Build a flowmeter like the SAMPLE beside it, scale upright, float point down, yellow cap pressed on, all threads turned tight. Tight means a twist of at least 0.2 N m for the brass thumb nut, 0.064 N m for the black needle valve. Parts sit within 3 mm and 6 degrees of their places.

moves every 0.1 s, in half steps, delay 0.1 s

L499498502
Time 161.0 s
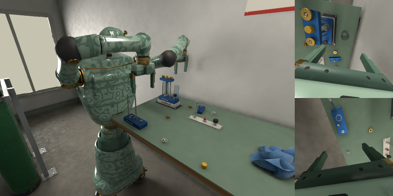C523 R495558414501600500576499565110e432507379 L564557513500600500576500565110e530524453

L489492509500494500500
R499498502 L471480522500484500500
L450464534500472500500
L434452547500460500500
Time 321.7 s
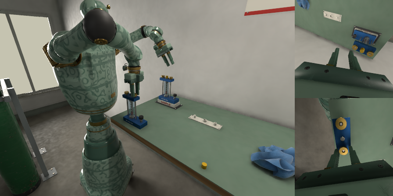C523 R483571429499600500547500588031e465490365 L542537488548587487440543567030e496483564

R499498502500392500500e499478512
R499498502500392500500
R497500501500398500500
R498500499499436502500
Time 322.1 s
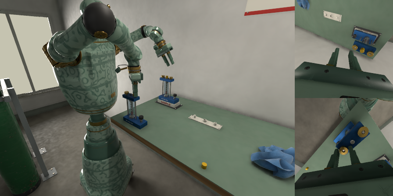C523 R483571430500600500467500594031e465486367 L542537488548587487440543567030e496483564

R500500500499486502488
R500500500500544500500
R501500498500590500500
R501500498500606500500
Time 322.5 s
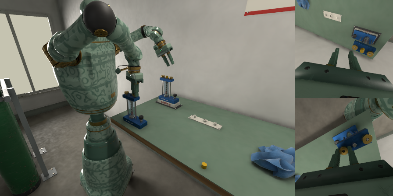C523 R483571430500600500455500589025e465485367 L542537488548587487440543567030e496483564

R498502499498610499500
R500502500498610499490
R500502500498608499500
R500502500498608499500
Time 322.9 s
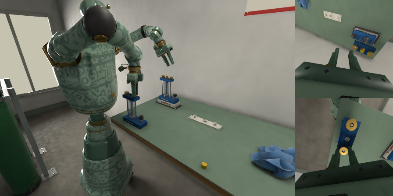C523 R483571429499600500535500594025e465489365 L542537488548587487440543567030e496483564

R497502501498610499500
R497502501500608500500
R499502502500608500500
R499502502500610500500
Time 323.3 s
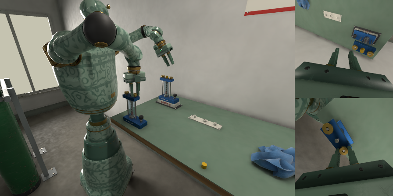C523 R483571429499600500593501537025e465493363 L542537488548587487440543567030e496483564

R499502502500610500500
R499502502498608499500
R499502502498608499500
R501502503501610498500e501518498
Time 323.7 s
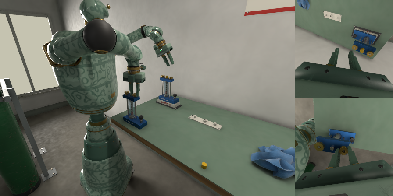C523 R482571429499600500590501456025e465498362 L542537488548587487440543567030e496483564

R501502503501608498500
R501502503498608499500
R501502503498608499500
R501502503500610500500
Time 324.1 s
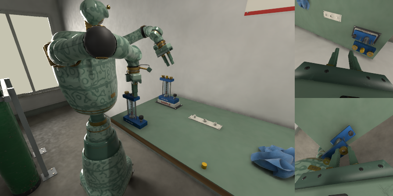C523 R482571429500600501527501404025e465502361 L542537488548587487440543567030e496483564

R502502501500610500500 L500500500
R502502501498608499500
R502502501498608499500
R502502501500610500500
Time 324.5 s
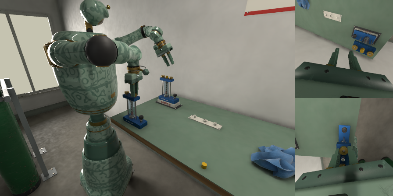C523 R482571430500600500446500416025e465508360 L542537488548587487440544567030e496483564

R502502501500610500500
R502502501500608500500
R502500501500608500500
R500500500500608500500
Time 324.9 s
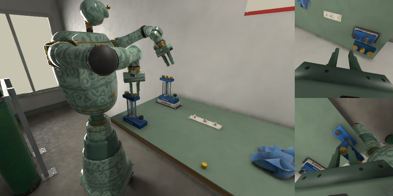C523 R482571430500600500401500483025e465514360 L542537488548587487440543567030e496483564

R500500500500602500500
R500500500500562500500
R499500502500520500500
hold
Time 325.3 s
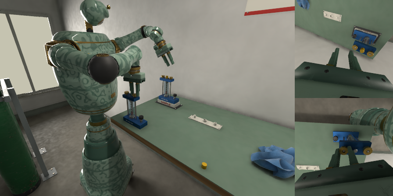C523 R483571429500600500413500549025e465520360 L542537488548587487440543567030e496483564

hold
R500500500500454500510
R500498500500408500506
R498498499500392500500
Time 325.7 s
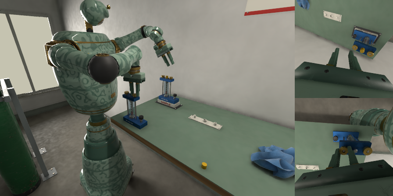C523 R483571429500600500407500538034e465519360 L542537488548587487440543567030e496483564

R498498499500390500500
R498500499500392500500
R498500499500392500500
R498498499500390500500
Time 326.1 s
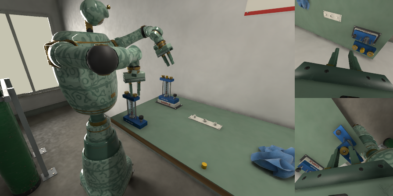C523 R483571429501600500410501457031e465512360 L542537488548587487440543567030e496483564

R497498501502392501500
R497498501502392501500
R498500499500392500500
R501500498500392500500
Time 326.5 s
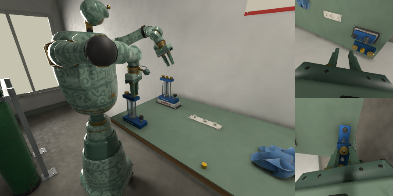C523 R482571429500600501472501404031e465506360 L542537488548587487440543567030e496483564

R501498498500390500500
R498498499500392500500
R498498499500392500500
R500500500502390501500
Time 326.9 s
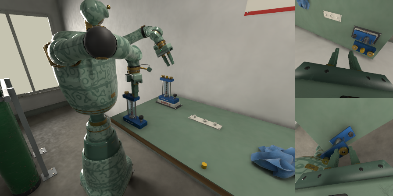C523 R482571429500600500552500415031e465501361 L542537488548587487440543567030e496483564

R500500500502392501500e499474509
R500498500500392500500
R500498500500392500500
R500500500502392501500
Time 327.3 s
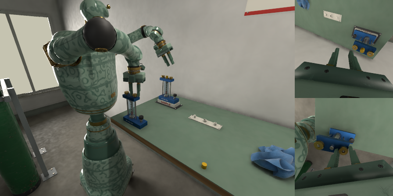C523 R483571429500600500598501482031e465495362 L542537488548587487439543567030e496483564

R500500500502390501500
R500500500500390500500
R500498500500392500500
R500498500500392500500
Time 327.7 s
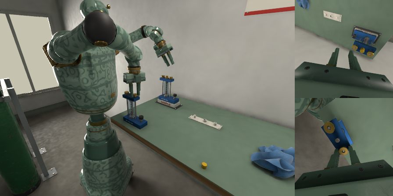C523 R483571429499600500579500561031e465491364 L542537488548587487440543567030e496483564

R500498500502392501500
R499500502502390501500
R499500502500390500500
R500498500500392500500
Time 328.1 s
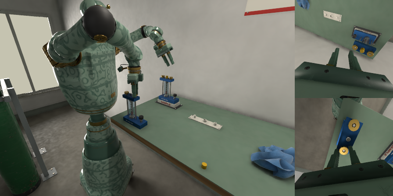C523 R483571429499600500508500600031e465488366 L542537488548587487440543567030e496483564

R498498499500400500500
R498500499500438500500
R500500500500486500488
R499500502500544500500
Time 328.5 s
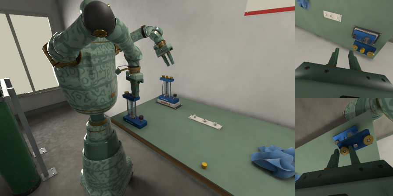C523 R483571429500600500443500582031e465485367 L542537488548587487440543567030e496483564

R500500500498588499500
R499500497500606500500
R499500497500610500500
R499500497500610500490
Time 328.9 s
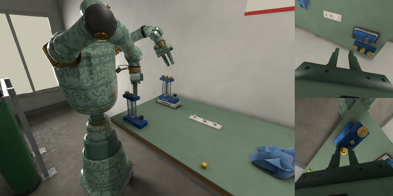C523 R483571429500600500493500600025e465487366 L542537488548587487440543567030e496483564

R499500497498610499500
R498500499498610499500e501508496
R498500499500610500500
R498500499500608500500
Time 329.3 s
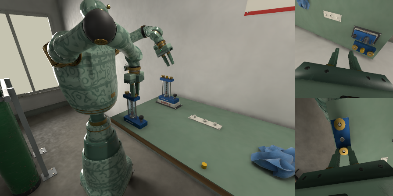C523 R483571429500600500570500571025e465490364 L542537488548587487440543567030e496483564

R498500499498608499500
R498500499498608499500
R498500499500608500500
R498500499500610500500
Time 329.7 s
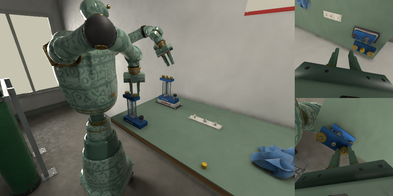C523 R483571429500600501600500496025e465495363 L542537488548587487440543567030e496483564

R498500499500610500500
R498500499500610500500
R497500501500608500500
R497500501500608500500
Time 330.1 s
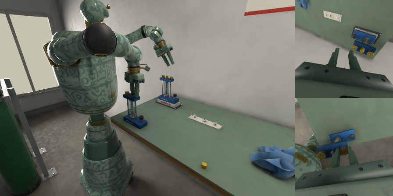C523 R483571429500600501563501423025e465500361 L542537488548587487440544567030e496483564

R497500501500608500500
R499500502499610502500
R499500502499610502500
R499500502500608500500
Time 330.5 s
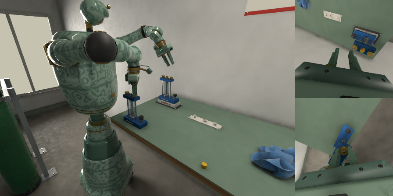C523 R483571429500600501485501401025e465505360 L542537488548587487440543567030e496483564

R499500502498608499500
R499500502500608500500
R499500502500608500500
R499500502500610500500
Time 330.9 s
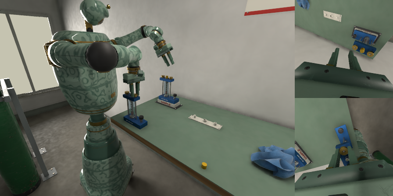C523 R483572429501600500417501445025e465512360 L542537488548587487440543567030e496483564

R500500500500610500500e501524503
R499500502500608500500
R499500502500600500500
R499500502500562500500
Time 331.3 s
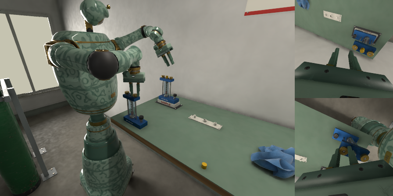C523 R483572429500600500403500525025e465518360 L542537488548587487440543567030e496483564

R499500502500522500500
hold
hold
R500498500500452500510
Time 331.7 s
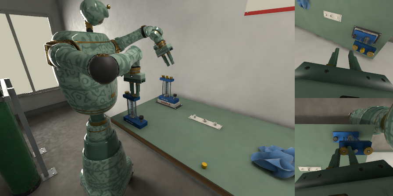C523 R483572429500600500414500551025e465520360 L542537488548587487440543567030e496483564

R500498500500406500506
R500498500502392501500
R498498499502390501500
R498500499500390500500
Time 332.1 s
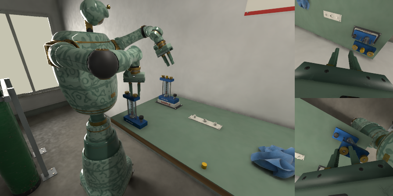C523 R483571429500600500400500498031e465516360 L542537488548587487439543567030e496483564

R498500499500392500500
R497498501500392500500
R498498499500392500500
R498498499500390500500
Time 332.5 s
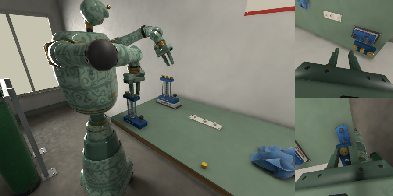C523 R483572429500600500435500424031e465509360 L542537488548587487439543567030e496483564

R498500499502390501500
R500500500502392501500
R500498500501392498500
R498498499500392500500
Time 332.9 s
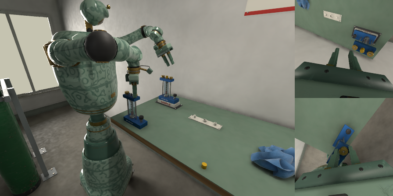C523 R483572429500600501513501401031e465503360 L542537488548587487440543567030e496483564

R499498497500392500500
R500500500502392501500
R500500500502390501500
R501498498500390500500
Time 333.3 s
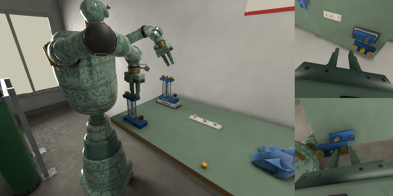C523 R483572429500600501582501443031e465498361 L542537488548587487440543567030e496483564

R500498500500392500500
R500500500500392500500
R500500500502392501500
R500498500502392501500
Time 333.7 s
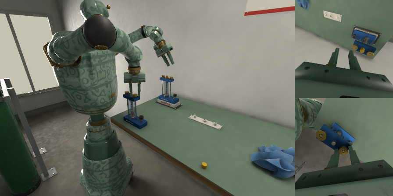C523 R483572429500600500597500523031e465494363 L542537488548587487440543567030e496483564

R500498500500390500500
R499500502500390500500
R499500502500392500500e501480513
R500498500500392500500
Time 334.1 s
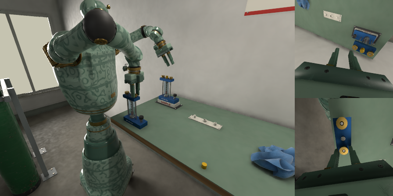C523 R483572429499600500547500588031e465490365 L542537488548587487440543567030e496483564

R498498499500392500500
R500500500500392500500
R499500502499398502500
R499498502499436502500
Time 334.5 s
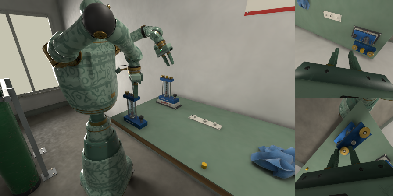C523 R483572429500600500467500594031e465486367 L542537488548587487439543567030e496483564

R500498500500486500488
R498500499500544500500
R499502497500590500500
R499502497500608500500
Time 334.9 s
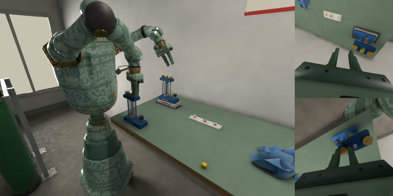C523 R483571429500600500454500589025e465485367 L542537488548587487440544567030e496483564

R499502497498610499500
R499502497498610499490
R498502496500610500500
R498502496500612500500
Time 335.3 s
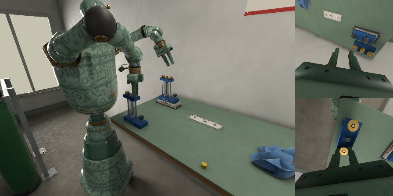C523 R483572429499600500534500594025e465489365 L542537488548587487440544567030e496483564

R498502496498612499500
R499502497498612499500e501512496
R498502499500610500500
R497502498500610500500
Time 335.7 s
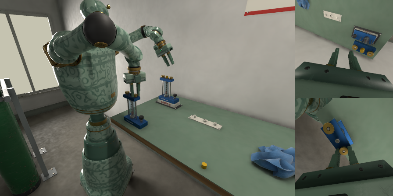C523 R483572429500600501593500537025e465492363 L542537488548587487440543567030e496483564

R498502499500610500500
R498502499497610501500
R498502499498612499500
R498502499500612500500
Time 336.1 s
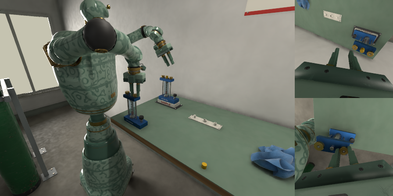C523 R483572429500600501590501457025e465497362 L542537488548587487440544567030e496483564

R498502499500610500500
R498502499500610500500
R498502499500610500500
R498502499500610500500
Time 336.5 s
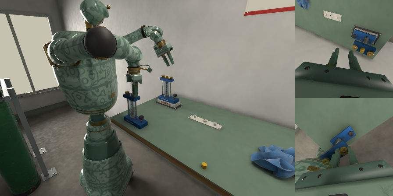C523 R483572429500600501528501404025e465502360 L542537488548587487440544567030e496483564

R500502500500612500500
R500502500500612500500
R500502500500610500500
R500502500499610502500
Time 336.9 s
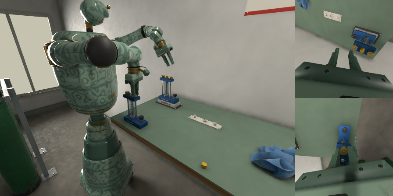C523 R483572429500600501447501415025e465508360 L542537488548587487440543567030e496483564

R500502500499612502500
R500502500500612500500
R498502499500610500500e499524502
R498502499500610500500
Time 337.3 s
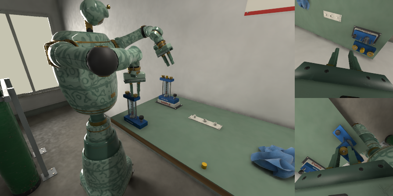C523 R483572429500600500401500483025e465515360 L542537488548587487440543567030e496483564

R498500499499602502500
R498500499499564502500
hold
R498500499500504500500
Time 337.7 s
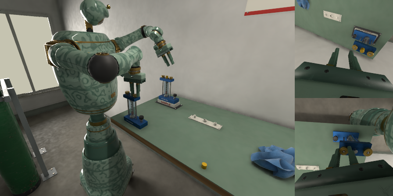C523 R483572429500600500413500549025e465520360 L542537488548587487439543567030e496483564

hold
hold
R498500499500452500510
R500498500500406500506
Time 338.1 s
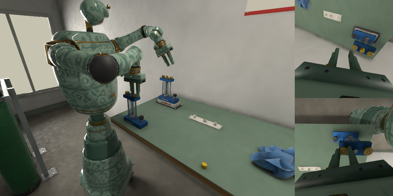C523 R483572429500600500411500546026e465520360 L542537488548587487440543567030e496483564

R500498500500392500500
R497498501500390500500
R497498501502390501500
R498498499502390501500
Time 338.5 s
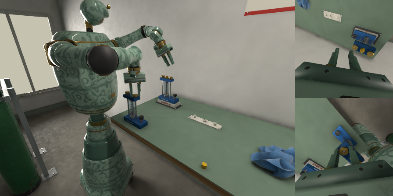C523 R483572429500600500406500466031e465513360 L542537488548587487440543567030e496483564

R499500497500390500500
R500500500500390500500
R500498500500390500500
R498498499501392498500
